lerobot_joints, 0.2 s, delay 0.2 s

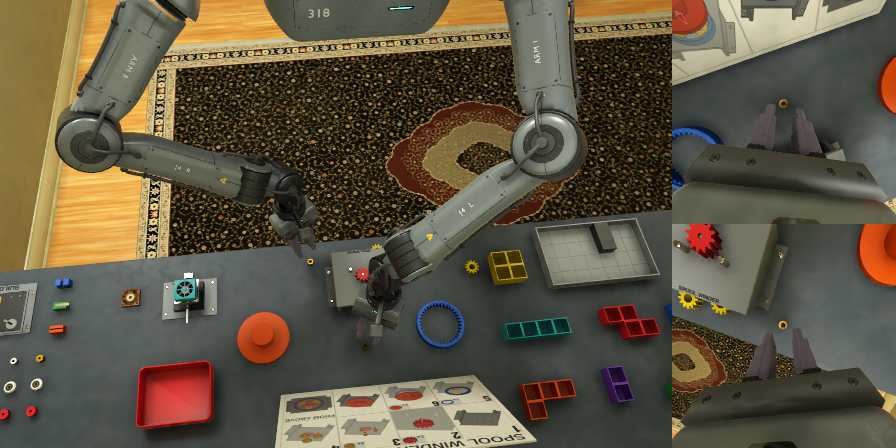R joints 47 44 -114 113 -17 -52 -86, 273 -130 860, 28 16 -95, 50 -87 0, 25. L joints 69 5 -126 72 -31 -22 -54, 488 -7 854, 32 -17 -93, -49 -87 0, 26. Torso joints 687. Base. Camera 768 -125 1942, -45 6 -89, 10 99 1
{"right_j1.pos": 47.4, "right_j2.pos": 43.8, "right_j3.pos": -114.0, "right_j4.pos": 113.0, "right_j5.pos": -16.5, "right_j6.pos": -52.3, "right_j7.pos": -86.1, "right_grip.pos": 27, "left_j1.pos": 69.4, "left_j2.pos": 5.2, "left_j3.pos": -126.2, "left_j4.pos": 71.8, "left_j5.pos": -31.1, "left_j6.pos": -22.1, "left_j7.pos": -54.2, "left_grip.pos": 27, "t1.pos": 687.5, "forward.pos": 0.0, "left.pos": 0.0, "turn_left.pos": 0.0}

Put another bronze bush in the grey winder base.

{"right_j1.pos": 47.1, "right_j2.pos": 43.3, "right_j3.pos": -114.2, "right_j4.pos": 111.8, "right_j5.pos": -15.6, "right_j6.pos": -51.7, "right_j7.pos": -86.6, "right_grip.pos": 27, "left_j1.pos": 69.4, "left_j2.pos": 5.2, "left_j3.pos": -126.2, "left_j4.pos": 71.8, "left_j5.pos": -31.1, "left_j6.pos": -22.1, "left_j7.pos": -54.2, "left_grip.pos": 27, "t1.pos": 687.5, "forward.pos": 0.0, "left.pos": 0.0, "turn_left.pos": 0.0}
